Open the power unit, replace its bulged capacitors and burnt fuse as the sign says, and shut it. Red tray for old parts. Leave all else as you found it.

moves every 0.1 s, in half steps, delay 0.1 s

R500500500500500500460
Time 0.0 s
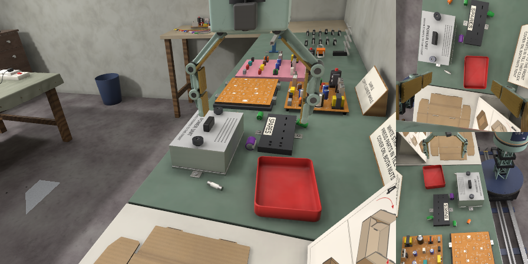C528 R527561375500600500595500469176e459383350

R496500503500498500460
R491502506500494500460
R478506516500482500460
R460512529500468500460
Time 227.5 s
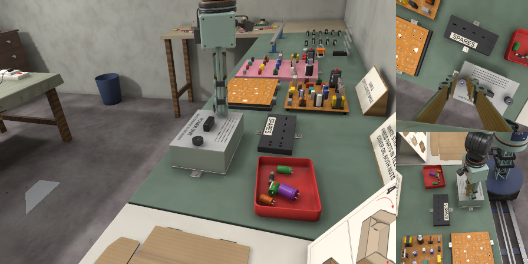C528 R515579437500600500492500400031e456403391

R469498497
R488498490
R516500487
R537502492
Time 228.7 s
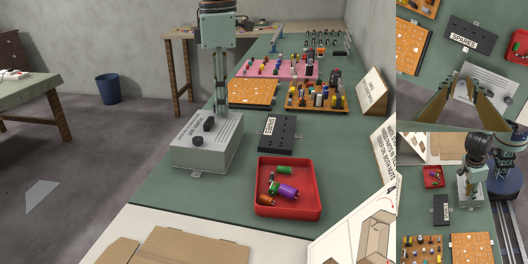C528 R515579437500600500492500400031e456403391

R471500497
R490500489
R516500487
R535500492
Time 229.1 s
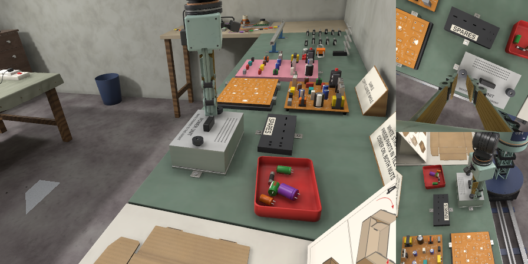C528 R509579436501600500491500400030e453400392

R545500493
R546500494
R531500503
R510500513
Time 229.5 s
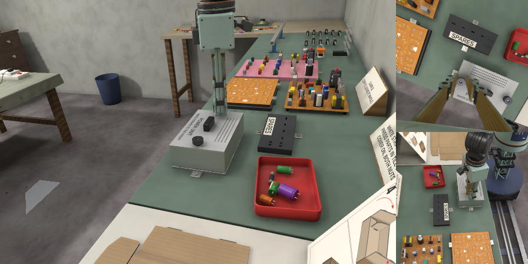C528 R517579435500600500491500400030e457403390

R484500515
R463500508
R453500508
R454500506
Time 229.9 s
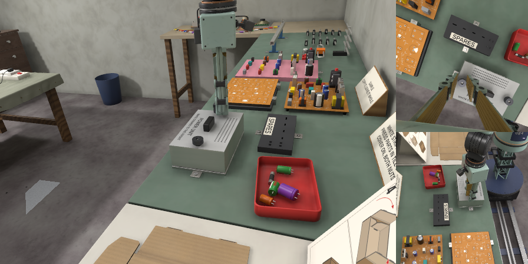C528 R515579437500600500492500400031e456403391

R469500497
R488498490
R516500487
R537500490
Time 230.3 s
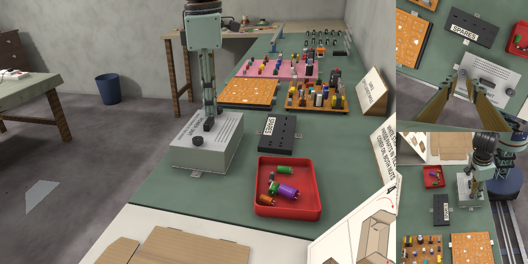C528 R509579436501600500491500400030e453400392

R545502493
R546500494
R531500503
R510500513
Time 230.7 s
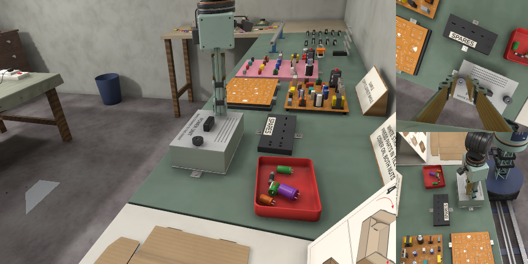C528 R517579435500600500491500400030e457403390

R484500515
R463502508
R453500508
R455500507
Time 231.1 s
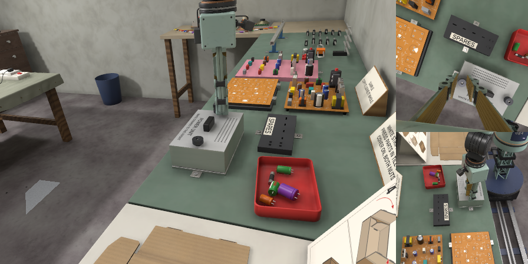C528 R515579437500600500492500400031e456403391

R471500507
hold
hold
hold
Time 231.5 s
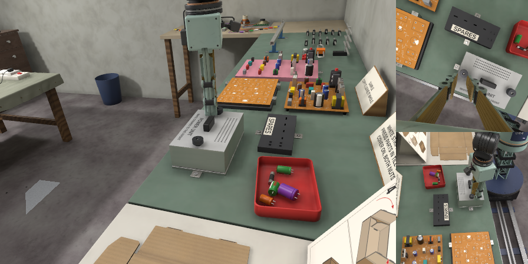C528 R509579438501600500491500400030e453401393

R499498494
R502498486
R518500485
R537502492
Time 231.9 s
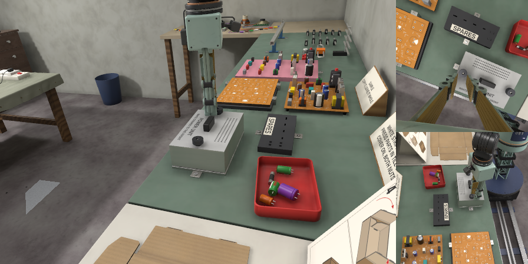C528 R509579436500600500491500400030e453400392

R548502494
R546500494
R531500503
R510500513
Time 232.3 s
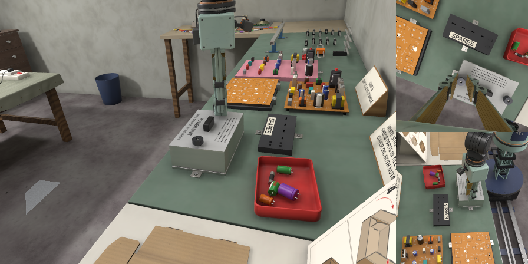C528 R517579435500600500491500400030e457403390

R484500515
R463500508
R453500508
R452500506
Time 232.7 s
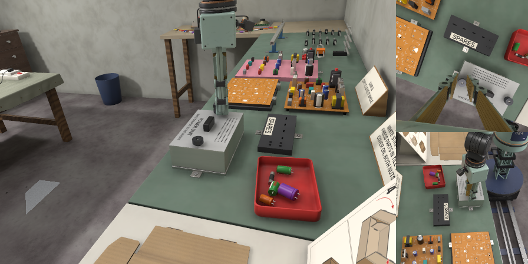C528 R515579437500600500491500400030e456403391

R467500497
R486500488
R516500487
R537500492
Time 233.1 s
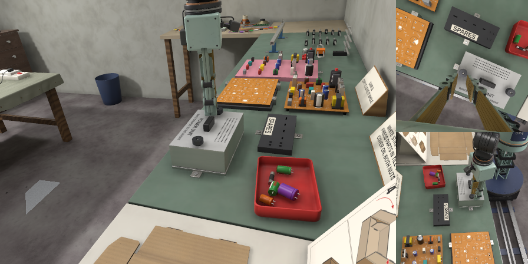C528 R509579437501600500492500400030e453400392

R550500494
R548502494
R531500503
R510500513
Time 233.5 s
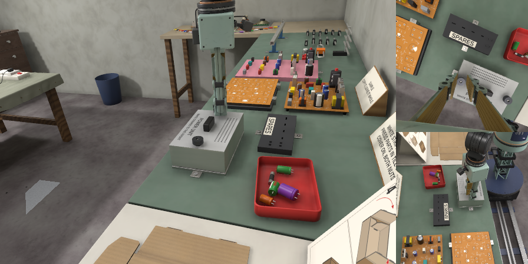C528 R517579435500600500492500400030e457403390

R484500513
R463500508
R451500508
R452500506
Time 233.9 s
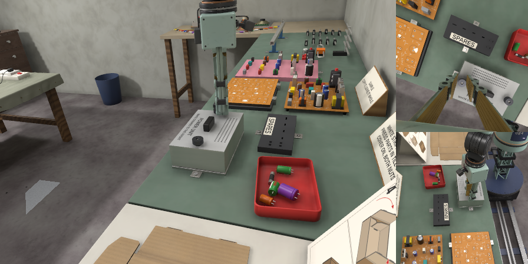C528 R515579437500600500492500400031e456403391

R469500497
R486500488
R516500487
R537500492
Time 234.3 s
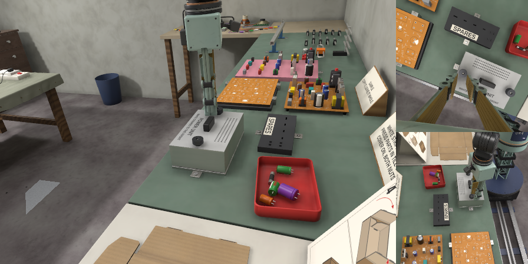C528 R509579436501600500492500400030e453400392

R550500494
R544502495
R512500500
R481500507
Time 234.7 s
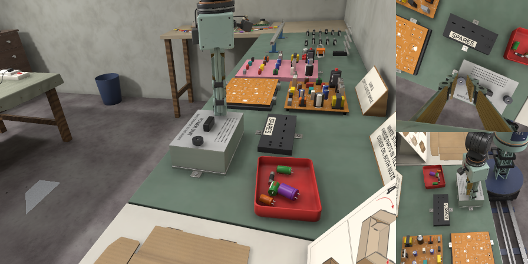C528 R516579436500600500492500400030e457403390

R473500507
hold
hold
hold
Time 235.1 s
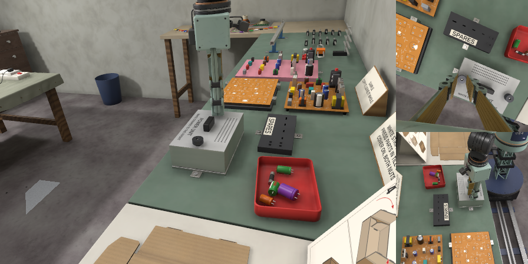C528 R514579436500600500491500400030e456402391

R518500499
R534500498
R531500501
R507500507
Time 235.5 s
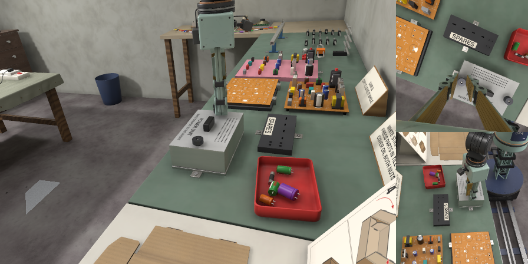C528 R517579436500600500491500400030e457404391

R481500509
R463500506
R451500508
R450500506
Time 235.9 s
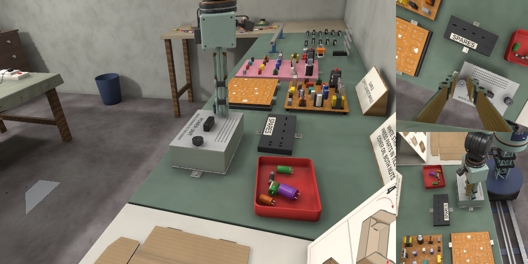C528 R516579437500600500492500400031e456403391

R467500497
R484500488
R514500488
R535502492
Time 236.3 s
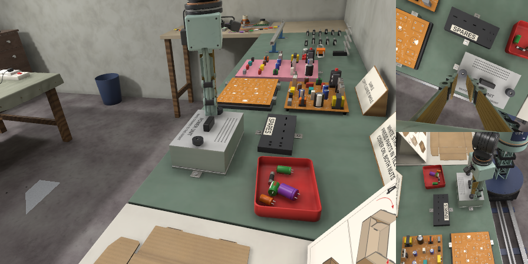C528 R509579436501600500492500400030e453400392

R550502494
R544502495
R512500500
R481500507
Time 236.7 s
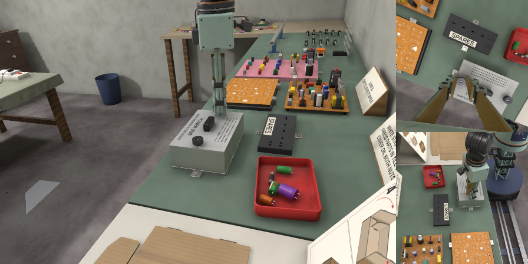C528 R516579436500600500492500400030e457403390

R473500507
hold
hold
hold
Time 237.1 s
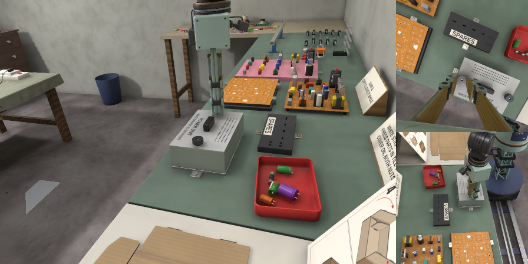C528 R514579436500600500491500400030e456402391

R500498500500500500485
hold
hold
hold
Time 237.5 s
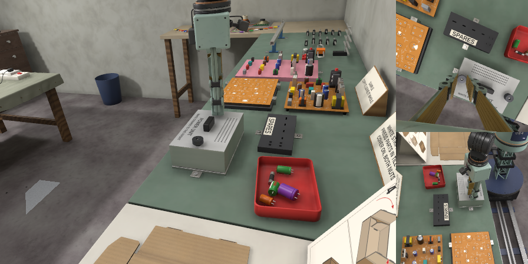C528 R514579436500600500491500400027e455402391

hold
hold
R500502500500506500500
R500502500500532500500
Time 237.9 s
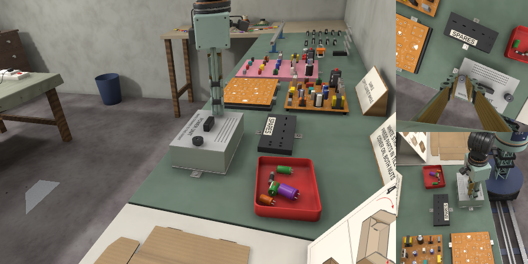C528 R514579436500600500491500400025e455402391

R500502500500560500500
R500502500500576502500
R500500500500576500500
R502500500500576500500
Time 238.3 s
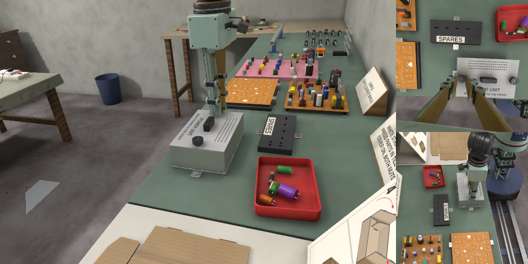C528 R514579436500600500451500413025e456402391

R500500500500578500500
R500500500500578500500
R500500500500576500500
R500500500500576500500
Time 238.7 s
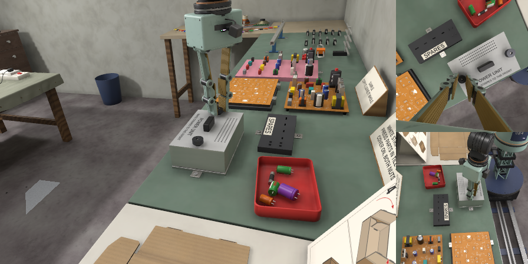C528 R514579436500600500413500451025e456402391

R500500500500572500500
R500500500500548500500
R500500500500520500500
hold
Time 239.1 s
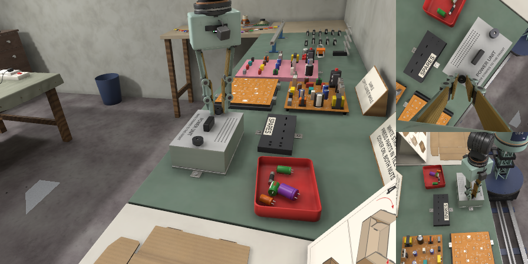C528 R514579436500600500401500489025e456402391

hold
R500500500500500500513
hold
hold
hold
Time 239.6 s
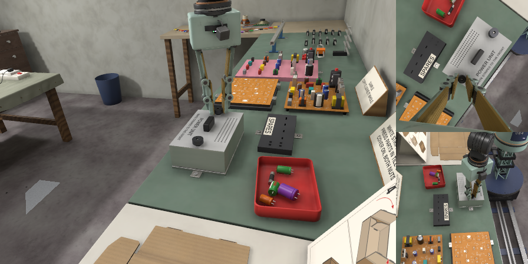C528 R514579436500600500401500490031e456402391

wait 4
R500496500
R500490500
R500476498
R497464492500498500500
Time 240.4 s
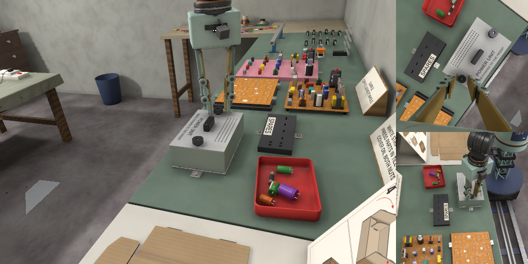C528 R514578436500600500401500490038e455402391

R490458473500494500500
R484462452500488500500
R476476429500480500500
R470490414498476502500
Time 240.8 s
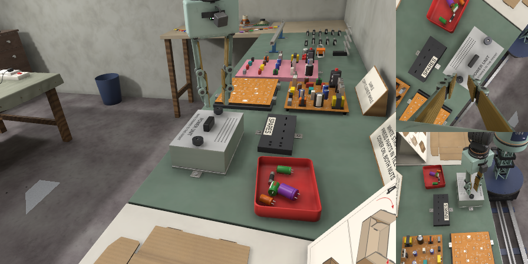C528 R512571431501600501401501485038e452395386

R464498403498472502500
R465500400498472502500
R466504402498474500500
R471510412496476503500
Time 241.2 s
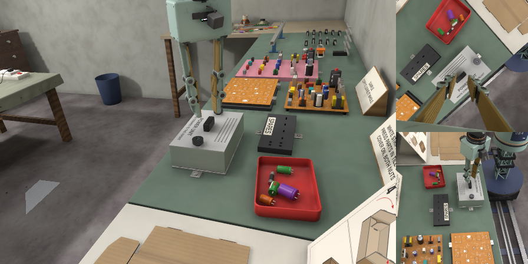C528 R505569412501600501406501466038e450386375

R477522433496482503500
R485532458496488503500
R492538479
R497534492
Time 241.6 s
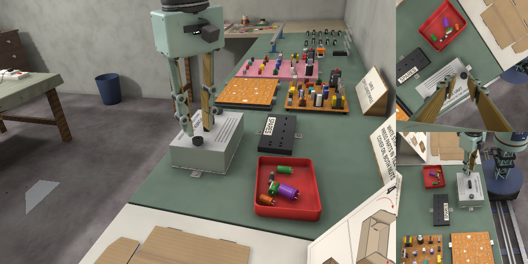C528 R500573397500600501411501454038e452384368

R500526500498500500500
R500516502
hold
R500504500
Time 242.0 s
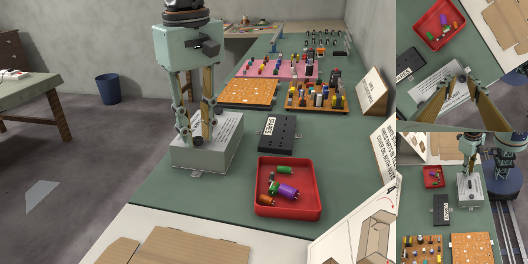C528 R499579396500600500412500453038e455388370

hold
R500500500500500500476
hold
hold
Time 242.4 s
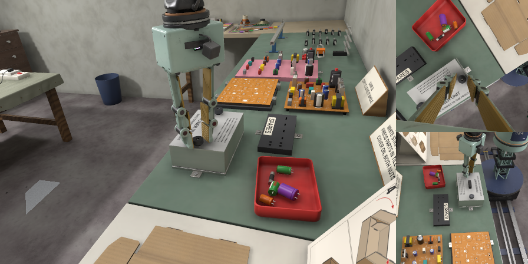C528 R500579396500600500412500453035e455388370

hold
hold
hold
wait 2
R500500500500532500500
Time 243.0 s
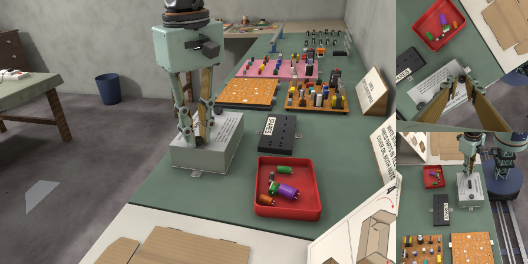C528 R499579396500600500412500453025e455388370

R500500500500566500500
R500500500500582500500
R500500500500584500500
R500500500500584500500
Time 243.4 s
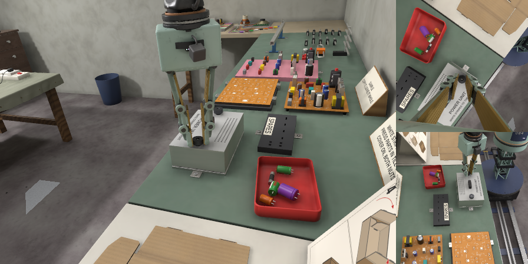C528 R499579396500600500400500496025e455388370

R500500500500584500500
R500500500500584500500
R500500500500578500500
R500500500500550500500
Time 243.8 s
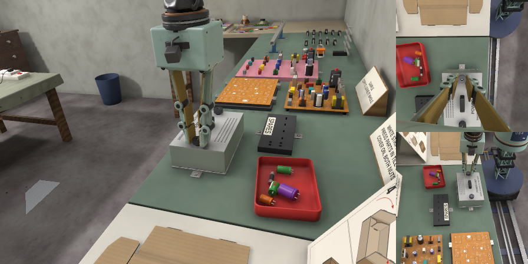C528 R499579396500600500415500553025e455388370

hold
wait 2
R500500500500502500513
hold
hold
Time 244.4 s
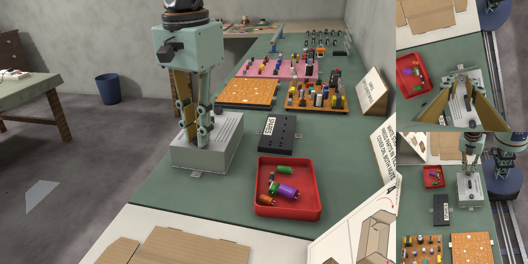C528 R499579396500600500424500564025e455388370

hold
hold
hold
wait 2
R500496500
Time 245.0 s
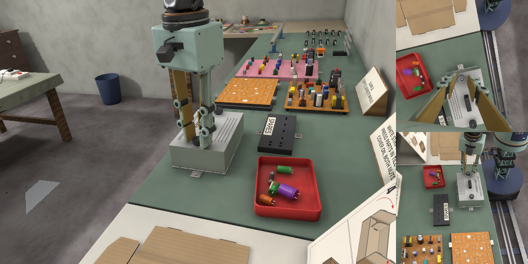C528 R499579396500600500424500565038e455388370

R500490500
R500474500
R500458500
R500436500
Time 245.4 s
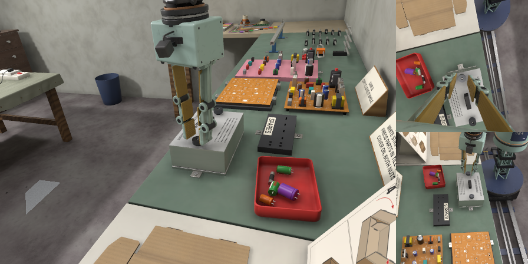C528 R500576396500600500424500565038e454387369

R500422500498500502522
R500414500
R500418500
R500438500500500500500
